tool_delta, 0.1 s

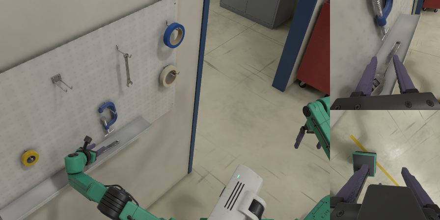R 588 1042 815, 0 100 0, 100 0 -2, 80. L -305 1167 902, 21 58 78, 95 6 -30, 37. Camera 2291, 0 71 70, 100 0 0

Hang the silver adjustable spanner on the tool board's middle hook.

R500500500 L497500497488493510500
